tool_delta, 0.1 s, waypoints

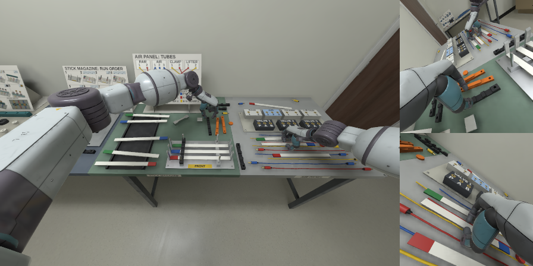R 497 616 469, 0 100 0, 2 0 100, 5, tips 24 39 134, 27 74 135, 9 55 79. L 58 542 633, 0 100 0, -100 0 -6, 13, tips 22 -35 153, 23 -82 155, 9 -54 93. Base. Head 0 48. Camera 1437, 0 74 67, 100 0 0

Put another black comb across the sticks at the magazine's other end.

R500499504501501499495t501508497i501493497m500500500 L499500499500500500501t500500500i500500500m500500499 B500499500 E500500
